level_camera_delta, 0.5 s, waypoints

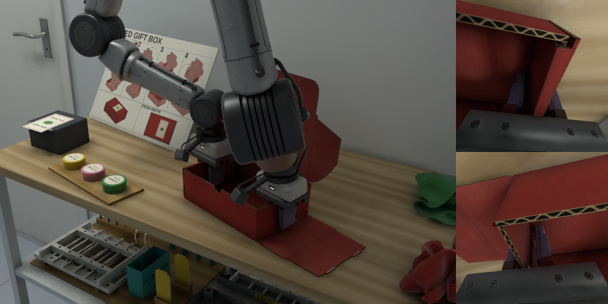R 113 596 972, 8 99 7, -66 0 75, 14. L -40 593 1151, 0 100 0, -66 0 75, 23. Base. Camera 1472, 0 42 91, 100 0 0

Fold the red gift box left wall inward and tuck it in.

R502502501494500506506 L497502503509500508500 B500500500
